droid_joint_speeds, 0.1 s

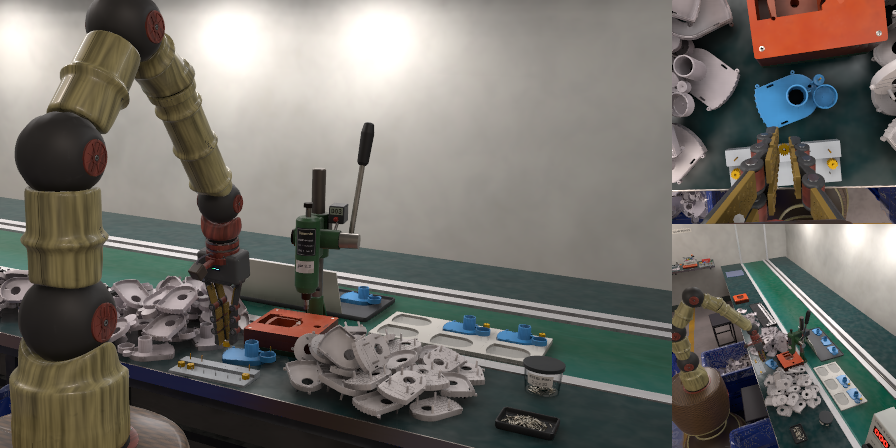R joints -6 0 30 113 2 29 4, 505 51 74, 15 3 -99, 0 -100 -3, 11. Torso joints 70. Base. Camera -725 -763 596, 89 42 -20, 43 -90 3

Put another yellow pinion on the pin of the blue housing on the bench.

[-0.09, 0.16, -0.02, -0.24, -0.60, 0.22, 1.82, 1.00, 0.000, 0.000, 0.000, 0.00]
